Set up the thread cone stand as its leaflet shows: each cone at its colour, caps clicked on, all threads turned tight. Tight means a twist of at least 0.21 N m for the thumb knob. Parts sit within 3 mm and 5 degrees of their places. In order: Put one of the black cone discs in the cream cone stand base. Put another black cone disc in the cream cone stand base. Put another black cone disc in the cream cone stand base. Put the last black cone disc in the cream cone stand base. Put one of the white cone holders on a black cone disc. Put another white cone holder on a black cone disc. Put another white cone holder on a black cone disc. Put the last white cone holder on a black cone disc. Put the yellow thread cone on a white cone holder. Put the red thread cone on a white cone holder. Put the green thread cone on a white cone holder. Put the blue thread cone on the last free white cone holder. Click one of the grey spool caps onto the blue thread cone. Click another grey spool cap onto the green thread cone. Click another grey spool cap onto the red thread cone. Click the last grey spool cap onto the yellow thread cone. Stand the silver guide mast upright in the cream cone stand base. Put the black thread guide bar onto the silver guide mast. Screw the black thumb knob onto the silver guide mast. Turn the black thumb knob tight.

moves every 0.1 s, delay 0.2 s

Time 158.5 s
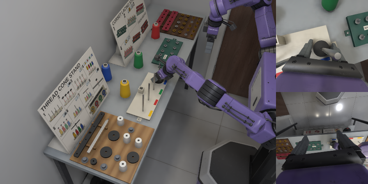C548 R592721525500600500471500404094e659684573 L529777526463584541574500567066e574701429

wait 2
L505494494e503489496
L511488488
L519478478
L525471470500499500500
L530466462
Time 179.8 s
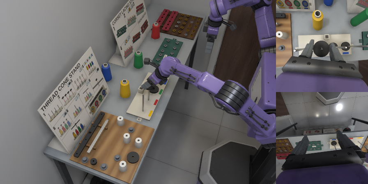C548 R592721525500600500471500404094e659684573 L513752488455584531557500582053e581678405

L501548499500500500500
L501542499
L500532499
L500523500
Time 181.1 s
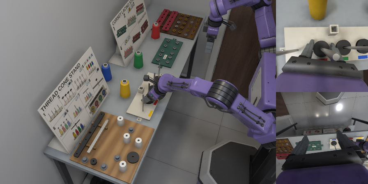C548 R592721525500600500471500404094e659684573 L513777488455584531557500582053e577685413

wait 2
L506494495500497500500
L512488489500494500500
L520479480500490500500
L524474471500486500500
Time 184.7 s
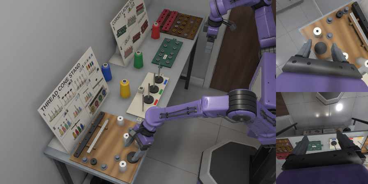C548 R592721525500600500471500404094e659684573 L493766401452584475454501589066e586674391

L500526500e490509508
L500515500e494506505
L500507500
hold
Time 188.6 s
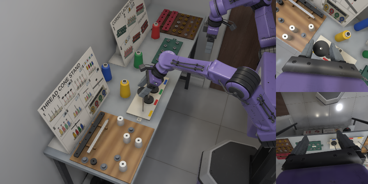C548 R592721525500600500471500404094e659684573 L505742468446584498496500600054e592671413

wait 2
L501504499
L501508499
L501512499
L500514499
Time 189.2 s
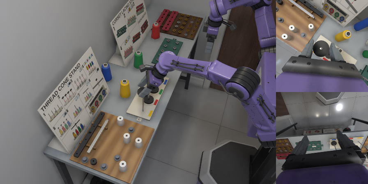C548 R592721525500600500471500404094e659684573 L505742468446584498496500600054e592671413

L500519499
L500526499
L500536500
L500544500
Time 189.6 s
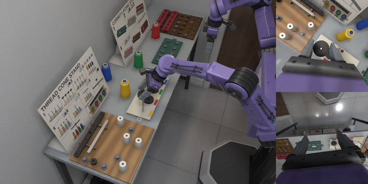C548 R592721525500600500471500404094e659684573 L505748468446584498496500600054e591671413

L501550500
L501552500e491516518
L501548500
L501541500
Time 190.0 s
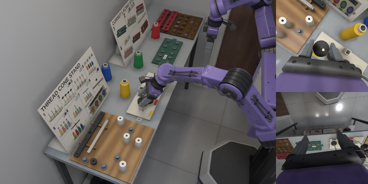C548 R592721525500600500471500404094e659684573 L505762468446584498496500600054e587675416

L500531500
L500523500
L500514499
hold
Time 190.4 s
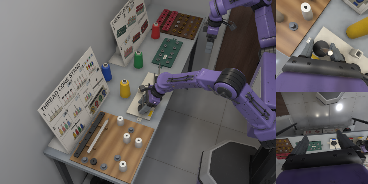C548 R592721525500600500471500404094e659684573 L505775468446584498496500600054e585680421

hold
hold
hold
L500500500500500500512
hold
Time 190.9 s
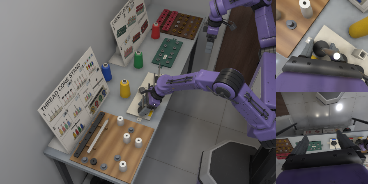C548 R592721525500600500471500404094e659684573 L505777468445584498496500600054e584681423

hold
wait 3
L500490500500502500500
L500479501500504500500
L499464501500507500500
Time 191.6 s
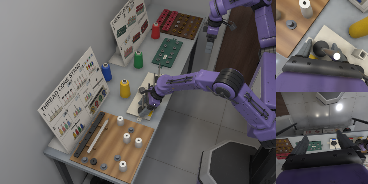C548 R592721525500600500471500404094e659684573 L505777468445584498496500600066e584681423

L496453500500510500497
L487445500500512500500
L477445499500514500497e495495469
L460459496500514500500e483509475
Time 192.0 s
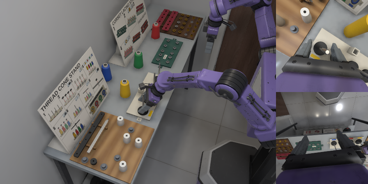C548 R592721525500600500471500404094e659684573 L505768468445584501502500600063e585678417

L447479490500514500495e473524480
L441496479500514500500e467533478
L444505469500515500496e469534473
L458509458500514500500
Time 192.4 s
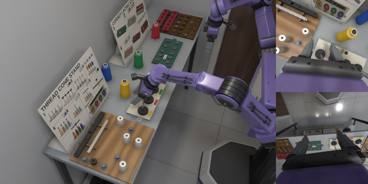C548 R592721525500600500471500404094e659684573 L494754467446584510518500598055e581679408

L473511455500512501500
L487515465500509501500
L495519480500507501500
L499516492
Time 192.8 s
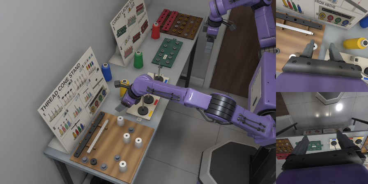C548 R592721525500600500471500404094e659684573 L480755458449584517531500595051e573688398

L500510498
hold
hold
hold
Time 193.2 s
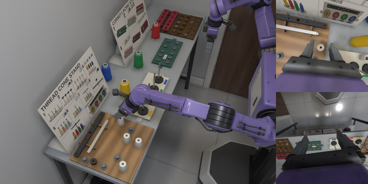C548 R592721525500600500471500404094e659684573 L478761451450584521539500592051e571691393

hold
hold
L501508501
L501517501
L501526500
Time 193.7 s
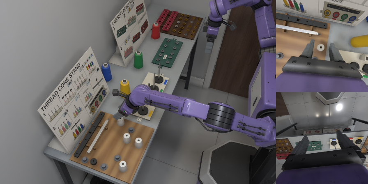C548 R592721525500600500471500404094e659684573 L478761451450584521539500592051e571691393

L501530500
L501528500
L501523500
L501514500
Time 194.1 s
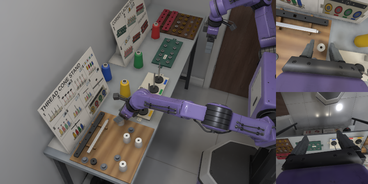C548 R592721525500600500471500404094e659684573 L478769451450584521538500592051e570693394

hold
hold
hold
L500500500500500499476
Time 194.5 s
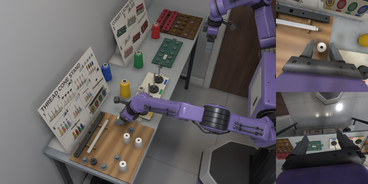C548 R592721525500600500471500404094e659684573 L478774451450584521539500592051e569695394

hold
hold
hold
hold
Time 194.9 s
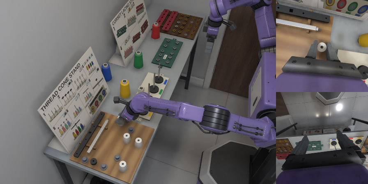C548 R592721525500600500471500404094e659684573 L478774451450584521539500592032e569695394

L500500500500500500495
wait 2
L500490500500501500500
L500480500500502500500
L500463500500503500500
L501451501500504500500e510484494
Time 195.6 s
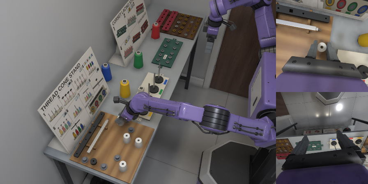C548 R592721525500600500471500404094e659684573 L478772451450584521539500592032e569695394

L503441505500504500500e513480497
L507436510500505500500
L515439521500506500500
L522445532500506500500
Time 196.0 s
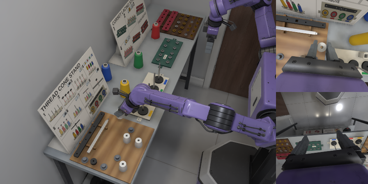C548 R592721525500600500471500404094e659684573 L478757452451584523543500590032e571691392

L530458542500506500500
L535469550500506500500
L539481555500506500500
L540489557500506500500
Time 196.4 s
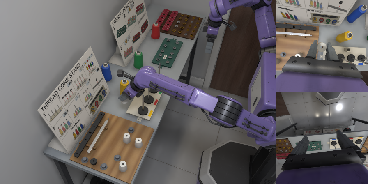C548 R592721525500600500471500404094e659684573 L486740462452584526549500587032e576684394

L541493558500505500500e512488528
L541494558500505500500e512490531
L541494558500505500500e513491532
L542495558501505500500e512494532
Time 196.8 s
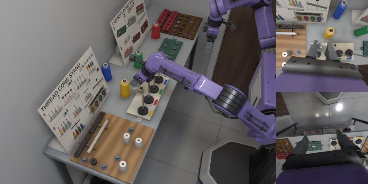C548 R592721525500600500471500404094e659684573 L497736478454584529553500585032e579680402

L541495558501505500500e512497533
L541495558501505500500e512499534
L541494558500505500500e512502536
L541495557500505500500e513504537
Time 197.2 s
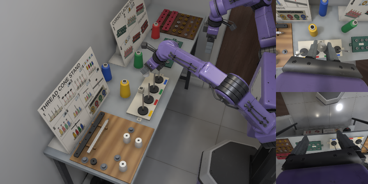C548 R592721525500600500471500404094e659684573 L512734499456584532558500581032e584677412

L539497554500505500500e513506536
L535500549500505500500e512507533
L526507535500504500500
L515514521501503500500
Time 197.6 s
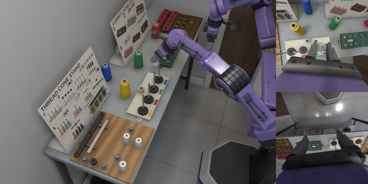C548 R592721525500600500471500404094e659684573 L525733518457584534563500578032e588678424

L507514509
hold
hold
hold
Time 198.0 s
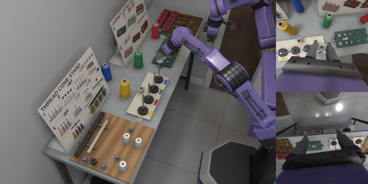C548 R592721525500600500471500404094e659684573 L530736525459584535565500576032e589680430

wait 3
L499504499499500501500
L499508498498500501500
L499512499
L500514499
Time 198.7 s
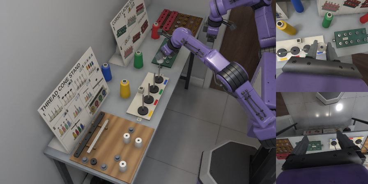C548 R592721525500600500471500404094e659684573 L530737525459584536565500576032e589681430

L500517500
L500522500
L500531500
L500540499
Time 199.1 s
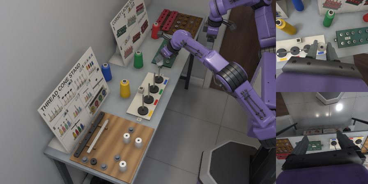C548 R592721525500600500471500404094e659684573 L530741525458584534565502576032e589681431

L500547499
L500550499e496513510
L500547500
L501542499
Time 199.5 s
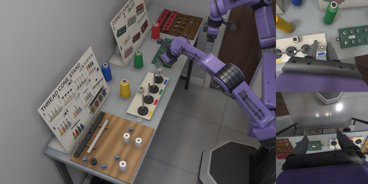C548 R592721525500600500471500404094e659684573 L530751525458584534565502576032e587684432

L500532500
L501523499
L500513500
hold
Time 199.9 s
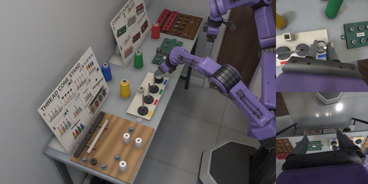C548 R592721525500600500471500404094e659684573 L530767525458584534565502576032e586689435

hold
hold
hold
L500500500500500500515
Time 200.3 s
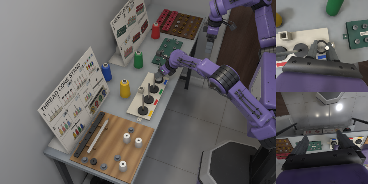C548 R592721525500600500471500404094e659684573 L530770525458584534565502576032e585690436

hold
hold
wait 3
L506495494
L512488486500499500500
